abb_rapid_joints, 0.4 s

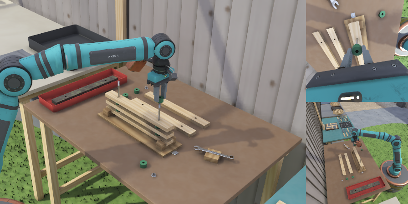R joints 41 17 71 0 92 -119, 636 -506 232, 0 0 -100, -98 22 0, 29. Camera -587 -1222 1052, 73 45 -51, 54 -84 3
MoveAbsJ [41.4,16.9,71.2,0.3,91.6,-118.9], vmax, fine, tool0;
g_MoveTo 29.0;

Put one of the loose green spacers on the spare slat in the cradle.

MoveAbsJ [41.4,16.8,72.3,0.3,90.7,-118.9], vmax, fine, tool0;
g_MoveTo 20.5;
